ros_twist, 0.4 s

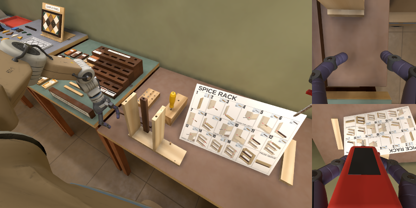R 463 -150 507, 24 1 -97, 10 99 4, 34, tips 0 -27 145, 0 24 146. L 358 465 77, 1 -34 -94, -100 -4 0, 52, tips 0 34 146, 0 -34 146. Base. Camera 84 43 713, 57 35 -74, 52 -86 0

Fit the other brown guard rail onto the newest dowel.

right_twist: {linear: {x: 0.003, y: 0.000, z: -0.002}, angular: {x: 0.00, y: 0.00, z: 0.00}}
right_gripper: {position: 0.019}
right_thumb: {thumb_x: 0.000, thumb_y: 0.000, thumb_z: 0.000}
right_index: {index_x: 0.000, index_y: 0.000, index_z: 0.000}
left_twist: {linear: {x: 0.001, y: -0.001, z: 0.000}, angular: {x: 0.00, y: 0.00, z: 0.00}}
left_gripper: {position: 0.052}
left_thumb: {thumb_x: 0.000, thumb_y: 0.000, thumb_z: 0.000}
left_index: {index_x: 0.000, index_y: 0.000, index_z: 0.000}
cmd_vel: {linear: {x: 0.096, y: 0.042}, angular: {z: 0.005}}
